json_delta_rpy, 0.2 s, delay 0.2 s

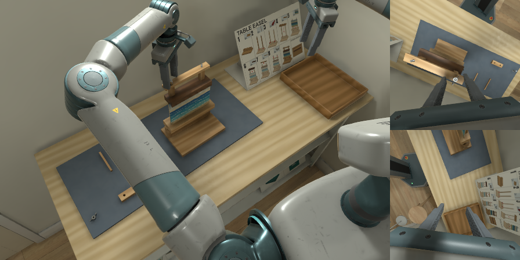R 633 -365 390, 0 0 -100, 97 -25 -1, 69. L 701 145 349, 1 0 -100, -73 69 -1, 54. Base. Camera 11 326 1061, 53 -21 -82, -37 -93 -1

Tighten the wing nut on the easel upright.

{"left": {"rotation": {"roll": 0.1, "pitch": 0.0, "yaw": -1.7}, "grip": 0.13}}
